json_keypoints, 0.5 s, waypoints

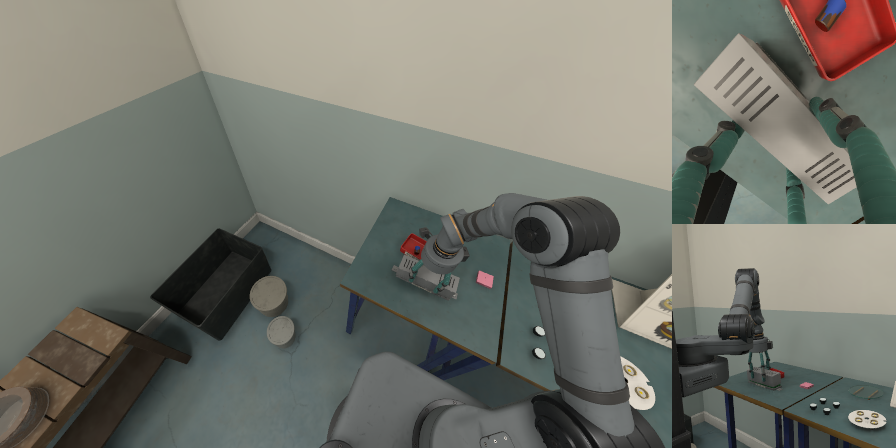R 474 111 53, 5 -2 -100, 100 0 5, 81. Camera 7 205 805, 55 30 -78, 48 -88 0
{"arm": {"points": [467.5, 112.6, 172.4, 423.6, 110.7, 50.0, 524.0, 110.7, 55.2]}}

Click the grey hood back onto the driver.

{"arm": {"points": [474.8, 108.9, 166.6, 433.2, 108.4, 45.6, 521.7, 107.9, 47.6]}}
